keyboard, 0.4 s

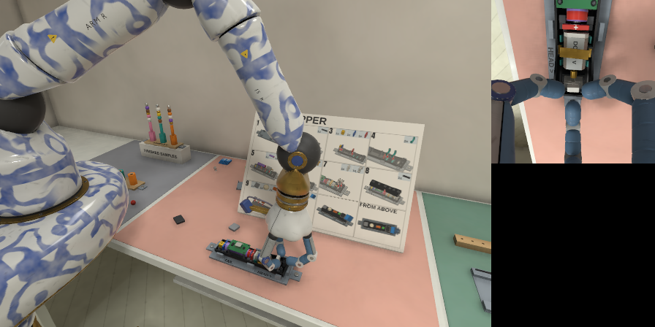R 69 440 422, -7 100 -2, 80 7 60, 18, tips 0 -19 133, 16 10 133, -12 7 130. Base. Camera 467, -1 44 90, 100 2 0

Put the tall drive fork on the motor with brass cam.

> a1 f3 l3 x15
